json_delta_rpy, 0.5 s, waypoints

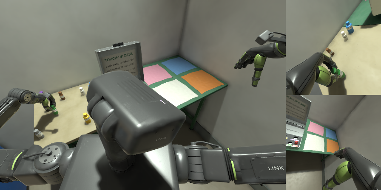R 314 -449 1198, 0 0 -100, 100 0 0, 96, tips 15 -12 123, 21 106 124, 4 106 125, -13 107 122, -28 104 102. L 435 514 877, 1 0 -100, -99 -10 -1, 12, tips 15 -31 124, 24 -60 126, 6 -57 125, -10 -41 57, -21 -40 52. Base. Camera -129 -58 1497, 73 1 -68, 1 -100 -1

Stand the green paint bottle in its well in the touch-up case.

{"right": {"position": {"x": -0.1, "y": -0.2, "z": 0.0}}, "left": {"position": {"x": -0.6, "y": -5.2, "z": 63.4}, "grip": 0.00, "thumb": {"thumb_x": 2.0, "thumb_y": -15.0, "thumb_z": -5.0}, "index": {"index_x": -2.0, "index_y": 10.0, "index_z": -4.0}, "middle": {"middle_x": 0.0, "middle_y": 5.0, "middle_z": -3.0}, "ring": {"ring_x": -1.0, "ring_y": -1.3, "ring_z": -1.5}, "little": {"little_x": -0.1, "little_y": -1.2, "little_z": -1.3}}}
